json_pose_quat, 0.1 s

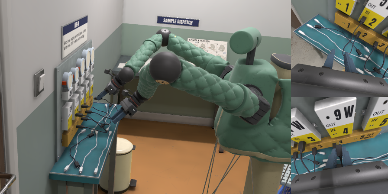R 840 -116 920, 71 -1 -71, -1 -100 1, 17. L 715 144 902, 68 28 -68, 38 -92 0, 28. Base. Camera 524 1734 1591, 3 -94 -33, -100 -6 8
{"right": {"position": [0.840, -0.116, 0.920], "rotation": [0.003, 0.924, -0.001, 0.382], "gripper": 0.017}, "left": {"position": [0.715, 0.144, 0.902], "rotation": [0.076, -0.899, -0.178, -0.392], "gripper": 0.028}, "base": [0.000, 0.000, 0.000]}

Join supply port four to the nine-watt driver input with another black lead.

{"right": {"position": [0.854, -0.110, 0.916], "rotation": [0.003, 0.924, -0.001, 0.383], "gripper": 0.000}, "left": {"position": [0.720, 0.207, 0.904], "rotation": [0.103, -0.888, -0.243, -0.377]}}
